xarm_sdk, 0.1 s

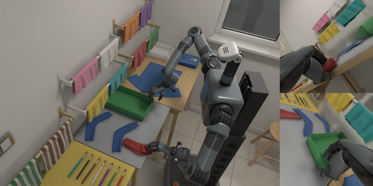R 408 -212 126, -1 -1 -100, 97 22 -1, 35, tips 17 21 124, 26 72 125, 6 72 125, -15 73 121. L 403 147 11, 76 -7 -65, -65 5 -76, 19, tips 16 -29 124, 25 -64 125, 6 -64 125, -14 -64 121. Base. Camera 465 1039 1346, 4 -73 -68, -99 -12 7
right.set_servo_cartesian([407.9, -211.9, 126.1, -179.5, 0.2, 103.0])
right.set_gripper_position(309)
right.move_thumb(17.2, 20.9, 123.7)
right.move_index(25.8, 72.4, 124.7)
right.move_middle(5.6, 72.3, 124.8)
right.move_ring(-14.9, 72.8, 121.0)
left.set_servo_cartesian([403.4, 146.8, 11.0, -130.3, -0.5, -94.7])
left.set_gripper_position(164)
left.move_thumb(16.5, -29.2, 124.0)
left.move_index(25.0, -64.0, 125.1)
left.move_middle(5.6, -64.5, 124.7)
left.move_ring(-14.1, -64.3, 121.2)
base.move(0.0, 0.0, 0.0)

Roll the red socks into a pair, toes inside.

right.set_servo_cartesian([408.0, -211.9, 126.0, -179.5, 0.2, 103.0])
right.set_gripper_position(311)
right.move_thumb(17.0, 20.5, 123.7)
right.move_index(26.0, 73.1, 124.7)
right.move_middle(5.6, 72.2, 124.8)
right.move_ring(-15.0, 73.4, 121.0)
left.set_servo_cartesian([403.5, 146.7, 18.0, -129.8, -0.6, -94.7])
left.set_gripper_position(41)
left.move_thumb(17.5, -43.2, 120.0)
left.move_index(24.0, -55.0, 123.1)
left.move_middle(5.6, -61.5, 123.7)
left.move_ring(-13.1, -57.3, 121.2)
